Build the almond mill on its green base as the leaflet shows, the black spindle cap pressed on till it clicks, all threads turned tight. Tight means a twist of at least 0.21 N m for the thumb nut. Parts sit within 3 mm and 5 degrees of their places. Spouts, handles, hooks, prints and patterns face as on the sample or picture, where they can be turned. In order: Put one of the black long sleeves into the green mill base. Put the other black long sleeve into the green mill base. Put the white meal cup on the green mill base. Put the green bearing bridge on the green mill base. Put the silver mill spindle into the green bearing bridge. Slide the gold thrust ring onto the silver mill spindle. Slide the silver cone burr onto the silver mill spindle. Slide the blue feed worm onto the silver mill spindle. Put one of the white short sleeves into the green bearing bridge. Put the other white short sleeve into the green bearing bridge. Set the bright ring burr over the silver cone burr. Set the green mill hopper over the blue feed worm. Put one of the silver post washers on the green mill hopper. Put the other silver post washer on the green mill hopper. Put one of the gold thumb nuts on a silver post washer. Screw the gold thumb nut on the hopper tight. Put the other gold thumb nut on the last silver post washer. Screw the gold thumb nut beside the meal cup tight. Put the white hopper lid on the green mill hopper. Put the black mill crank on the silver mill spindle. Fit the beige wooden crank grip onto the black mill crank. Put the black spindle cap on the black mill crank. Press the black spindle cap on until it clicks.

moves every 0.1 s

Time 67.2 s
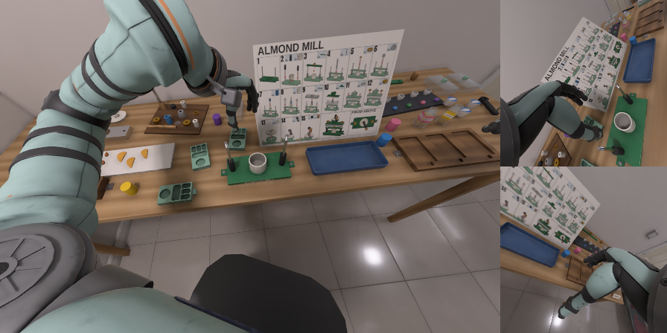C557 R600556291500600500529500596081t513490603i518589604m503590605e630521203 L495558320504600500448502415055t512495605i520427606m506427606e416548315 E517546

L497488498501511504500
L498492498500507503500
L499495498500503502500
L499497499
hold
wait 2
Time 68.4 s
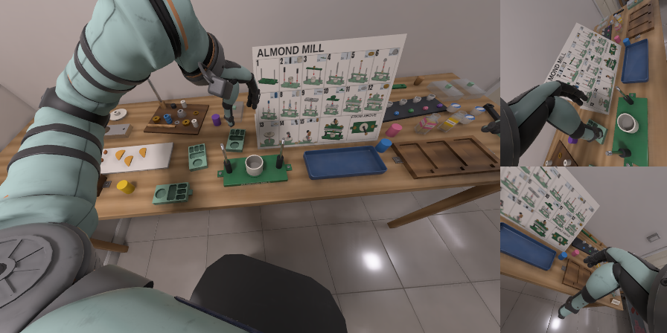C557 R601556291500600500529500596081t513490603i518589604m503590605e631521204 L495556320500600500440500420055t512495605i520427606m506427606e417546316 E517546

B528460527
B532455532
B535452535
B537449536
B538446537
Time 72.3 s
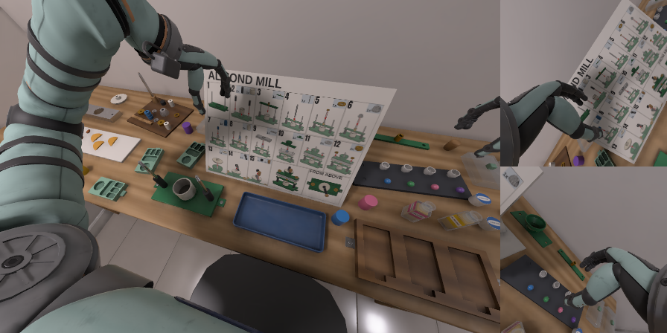C557 R607566307500600501522499598054t513505605i520571606m505574605e632529216 L478552327501600500440501420055t512495605i520427606m506427606e402550307 E517546

R515522540501495499500t500512500i500491500m500488500 L452507517e474525476
R516523540502495499500t500508499i500498499m500497499 L456506516e480522478
R516523540502495499500t500499500i500498500m500499500 L465505512e487517484
R516522540502494499500t500502500i500499500m500498500 L476503507e493511490
R516522540503494500500t500509499i500494499m500494499 L488501503e498505496
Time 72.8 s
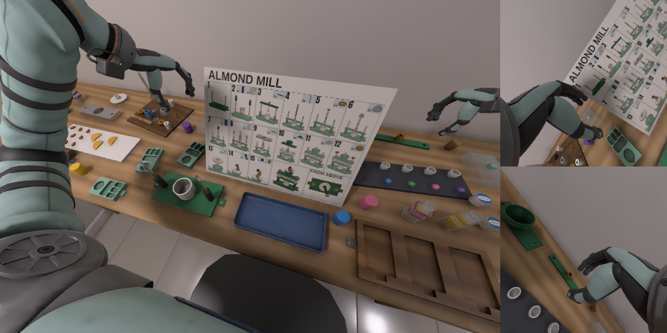C557 R616579330500600502511498599038t513514604i520563605m505565605e631541234 L457555334501600500440501420055t512495605i520427606m506427606e391560296 E517546

R516522539503495500500t500501500i500499500m500498500 Le501501500
R514524535502496499500t500506499i500496499m500497499
R511525528502497499500t500497501i500502501m500501501
R506522517502498499500
R502517506
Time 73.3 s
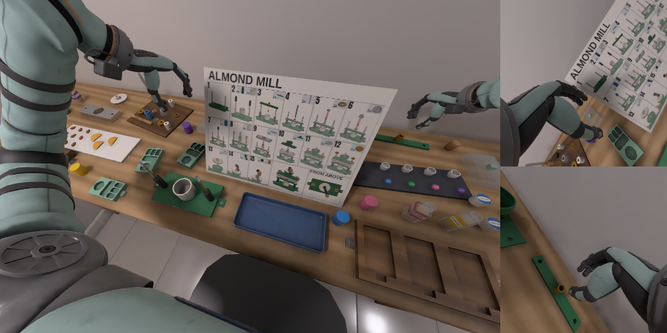C557 R622593347499600504504496600031t513518605i520561605m505562605e624552248 L456556335500600500440500420055t512495605i520427606m506427606e391561295 E517546

R501508500t500499500
R500501499
hold
hold
hold
hold
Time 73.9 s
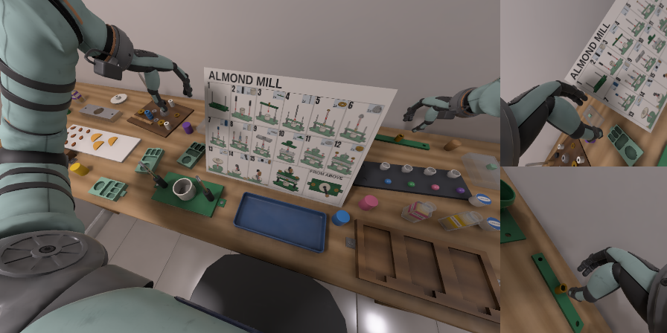C557 R622596348500600505504495600033t513517605i520562606m505562605e624554248 L456556335500600500440500420055t512495605i520427606m506427606e391561295 E517546

hold
R500508498
R500518498
R500524498
R499524498t500503500i500496500m500497500
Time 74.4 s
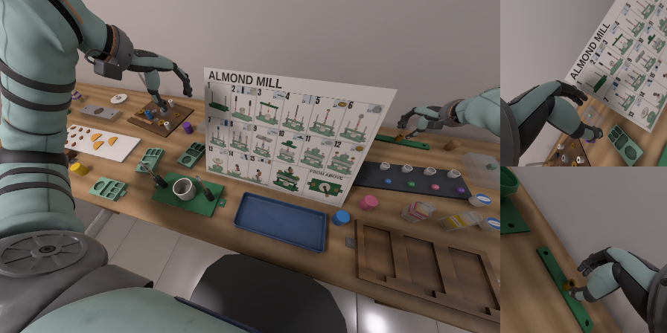C557 R623605347500600505504495600032t513517605i520562606m505562605e624557248 L456556335500600500440500420055t512495605i520427606m506427606e391561295 E517546

R499519498t500506500i500494500m500495500
R499512499t500505500m500494500
R500505499t500509499i500495499m500496499
Rt500501500i500499500m500498500
hold
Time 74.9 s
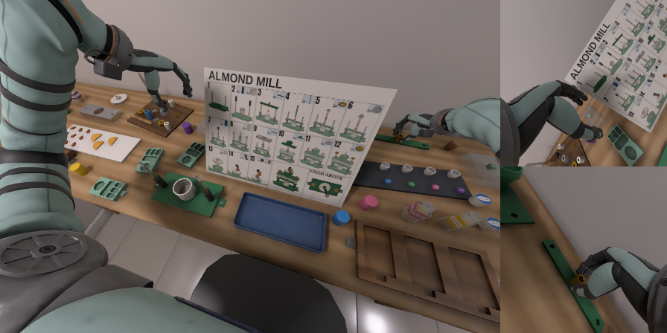C557 R622610347500600505504495600020t513524604i520556606m505556605e623560248 L456556335500600500440500420055t512495605i520427606m506427606e391561295 E517546

Rt500501500i500497500m500498500
Rt500501500i500499500m500499500
Rt501508498i500495499m500496499
Rt500502500i500497500m500498500
Rt500506499i500496499m500497499
Rt501515495i499492497m500493497
Rt501516494
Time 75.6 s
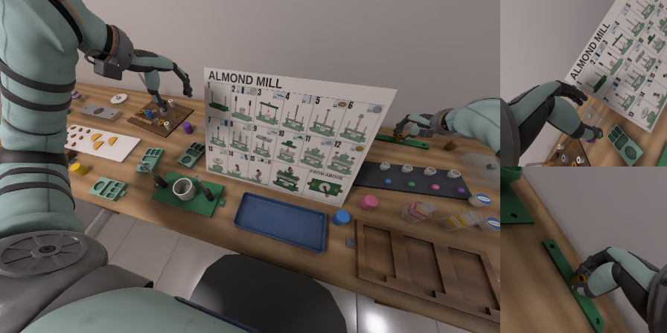C557 R622610347500600505504495600012t513528604i520551605m505552604e623560248 L456556335500600500440500420055t512495605i520427606m506427606e391561295 E517546

Rt501513496i499494498m500495498
Rt502513496i498493498
Rt502512496
Rt502511496
Rt501509497i499494498m500496498
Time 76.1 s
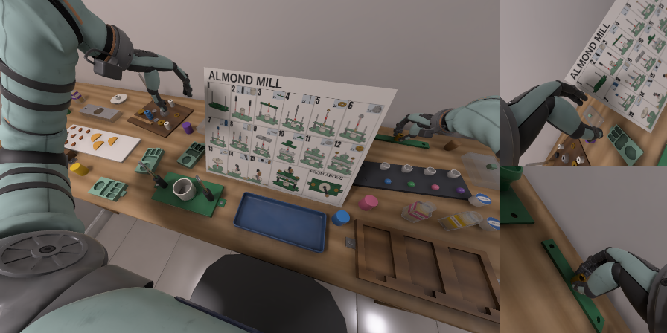C557 R622610347500600505504495600011t513529604i520552605m505552604e623560248 L456556335500600500440500420055t512495605i520427606m506427605e391561295 E517546

R499491499t501508497i499495498
R499483499m500497499
R500474498
R499465498t501510497
R498457495t502514495i499493498m499495498
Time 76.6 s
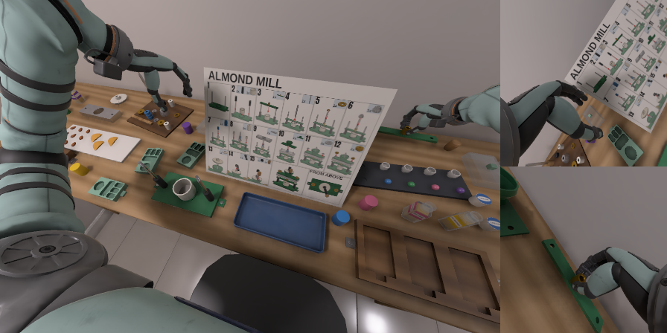C557 R622599347500600505504495600011t513528604i519552605m506552605e624556248 L456556335500600500440500420055t512495605i520427606m506427606e391561295 E517546

R496453490t502516494i499491497m499493497
R492456480t502518492i499490496m499492496
R488462470t502517493e512476477
R486468462t502518493i498489496m500491496
R484471459
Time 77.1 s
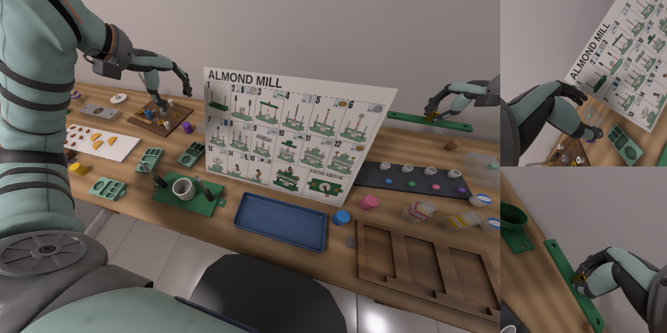C557 R617577335501600505504495600010t513529603i520551605m505552604e630542236 L456555335500600500440500420055t512495605i520427606m506427606e391560295 E517546

R483473459t502519493
R484473459
R484473459t502517494m500492497
R483473459t502515494i499490497m500493497
R483472459t501514495m500493498
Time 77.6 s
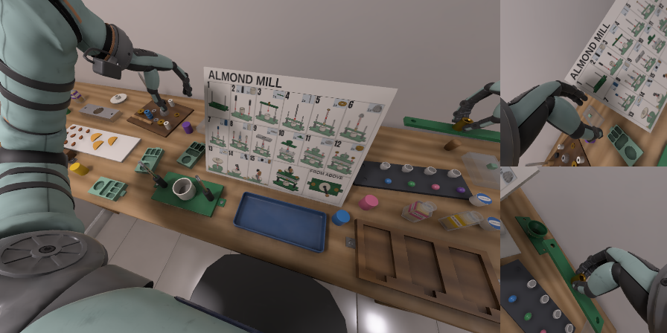C557 R608563312501600506504494600010t513529604i520551605m505552604e633530217 L456555335500600500440500420055t512495605i520427606m506427606e391560295 E517546

R483472459t501513495i499492498m500494498
R484474461t501512496
R486476464t501510497i498493498m500495498
R490482473t501509497i498494498
R493487482t501508497m500496498
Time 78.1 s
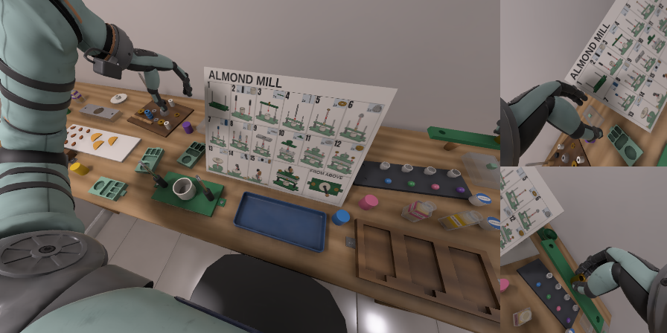C557 R601551293501600505504495600011t513528604i520551605m505552605e629520201 L456555335500600500440500420055t512495605i520427606m506427606e391560296 E517546

R496493490t501507498i499495499m500497499
hold
Rt501510497i499495498
hold
Rt501508497
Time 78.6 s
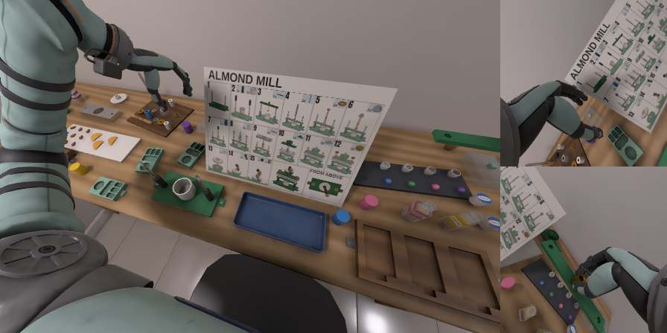C557 R600549291500600505504495600011t513528604i520551605m505552605e629519198 L456555335500600500440500420055t512495605i520427606m506427606e391560296 E517546

B498505500
Rt502509497m500496498 B493514500
Rt502512496i499493498m500495498 B489523499
Rt502515495i499492497m499493497 B485532499
Rt502516494i499491497 B480540499
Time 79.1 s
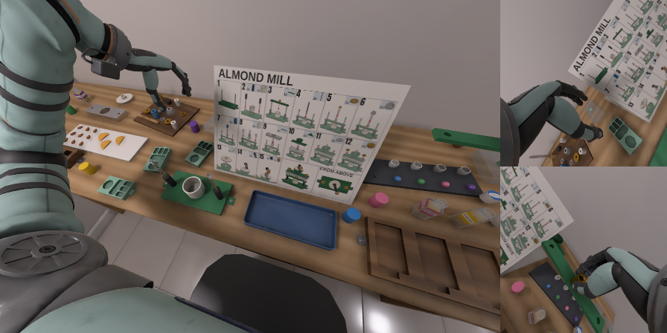C557 R599549291500600505504495600011t513528604i520551605m505552605e627519198 L455555335500600500440500420055t512495605i520427606m506427606e389561295 E517546

B477547499
B475552499
Rt501515495 B473556499
B472557499
Rt501513495 B472558499
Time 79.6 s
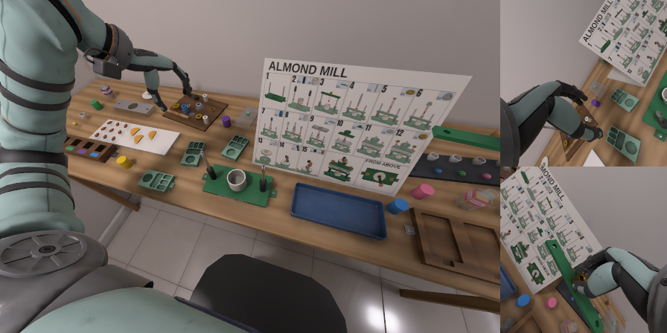C557 R600549291500600505504495600009t514529604i521551605m504551605e629519198 L456555335500600500440500420055t512495605i520427606m506427605e391560296 E517546

Rt501512496i498493498m501494498 B472558499
Rt501511497m501495498 B473555499
Rt500510497i498494498 B476551499
Rt500509497m500496498 B478546499
Rt500508497i499495498 B481538499
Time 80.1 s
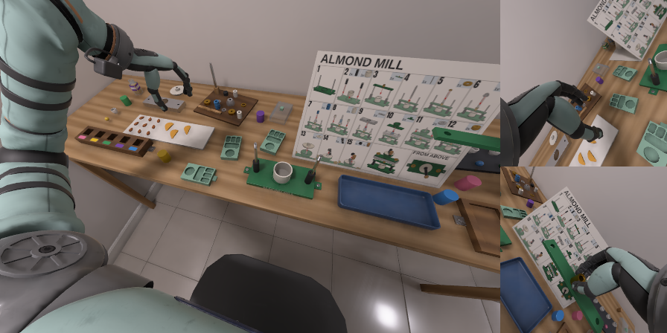C557 R600549291500600505504495600011t513528604i520551605m505552605e630519199 L456556335500600500440500420055t512495605i520427606m506427606e392561296 E517546

Rm500497499 B485530500
Rt501508498 B490522500
Rt501511497i499494499m500496499 B494512500
Rt502513496i499493498m500495498
hold
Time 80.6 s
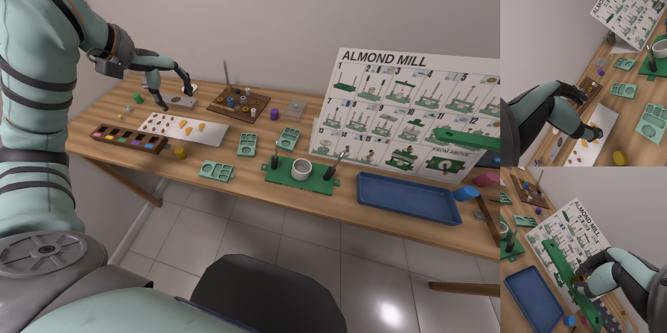C557 R600549291500600505504495600011t513528604i520551605m505552605e630519199 L457556335500600500440500420055t512495605i520427606m506427606e393560296 E517546

Rt501510497i499494498m500495498
Rt501508497i499495498m500496498
Rt501507498i499496499m500497499
Rt501506499
Rt501507498
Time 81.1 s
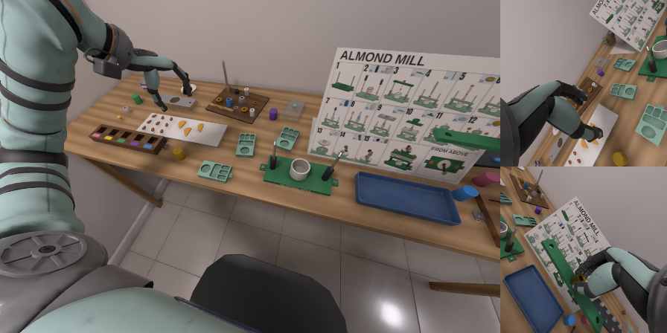C557 R600549291500600505504495600011t513528604i520551605m506552605e629519198 L456555335500600500440500420055t512495605i520427606m506427606e391560296 E517546

hold
Rt501506498i499496499m500498499
Rt501504499i499497499
R496498500
R488497503
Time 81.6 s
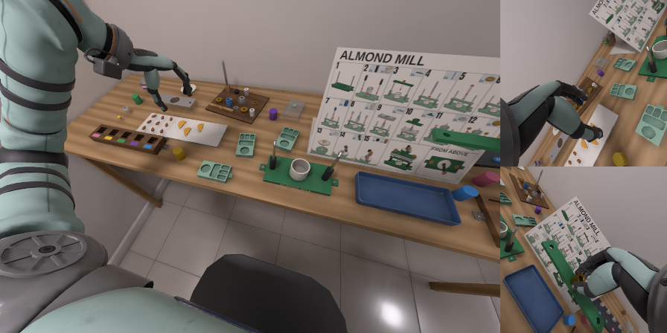C557 R599549291500600505504495600012t514527604i520551606m506552605e629519199 L456555335500600500440500420055t512495605i520427606m506427606e391560296 E517546

R478498507500499500500
R467503511t500506498
R459507514500499500500
R455508516500498500500
R454508516t501507498i499496499
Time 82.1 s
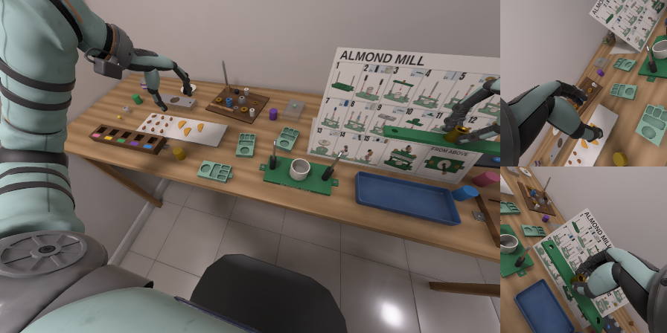C557 R581552298500600504501496600012t513528604i520551605m506552605e631526221 L456555335500600500440500420055t512495605i520427606m506427606e391560296 E517546

R453507515501499500500t501508497i499495498m499497498
R453507515501498500500t501509497m499496498
R454508516
R455508516500499501500t501512496i499493498m500495498
R455508515500498501500t502515494i498491497m500493497
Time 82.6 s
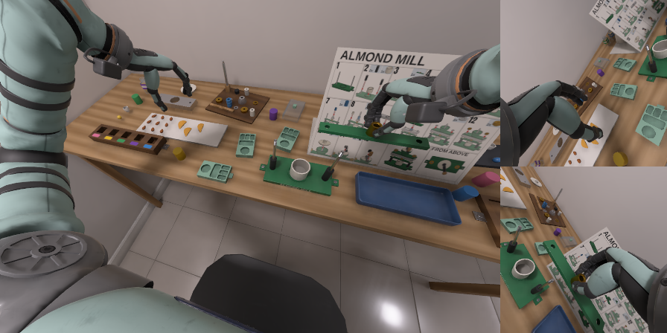C557 R555557308500600504499496600011t513528604i520551605m505552604e622528250 L456555335500600500440500420055t512495605i520427606m506427606e391560295 E517546

R456507515t502516494
R458507514501499501500t502515495
R465507512
R478508507501499500500t501514495
R489507503
